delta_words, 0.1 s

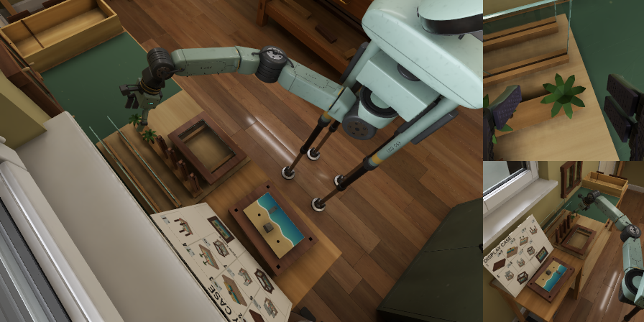R -324 801 510, -51 83 -23, -41 0 91, 93. Base. Camera 894, 6 91 40, 100 -7 0

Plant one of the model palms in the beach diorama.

R right 1 down 11 tipaway 0 close 29 B500500500
